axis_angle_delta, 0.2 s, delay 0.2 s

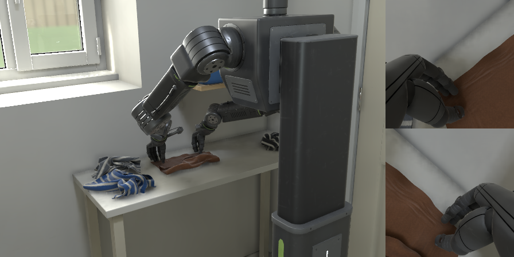R 618 -99 823, -1 5 -100, 100 0 -1, 21, tips 12 25 105, 18 54 106, 3 64 108, -10 54 102, -23 56 92. L 621 77 822, -2 -13 -99, -100 8 1, 21, tips 12 -25 105, 18 -54 105, 3 -64 108, -11 -56 103, -24 -55 92. Base. Camera -798 792 1420, 82 -50 -29, -53 -85 -3

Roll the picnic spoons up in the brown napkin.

right position: -1.3 -0.1 2.0; rotation: -0.42 -0.91 0.00 2.7; gripper: 2.4; thumb: 0.0 -0.4 0.0; index: 0.0 0.4 0.0; middle: 0.0 -0.6 -0.3; ring: 0.0 0.4 0.0; little: -0.1 0.4 0.0
left position: -1.8 0.4 2.0; rotation: 0.72 -0.54 0.43 5.3; gripper: 2.4; thumb: 0.0 0.4 0.0; index: 0.0 -0.4 0.0; middle: 0.0 0.5 -0.2; ring: 0.0 -0.3 0.0; little: 0.1 -0.5 0.0
base: 0.0 0.0 0.0
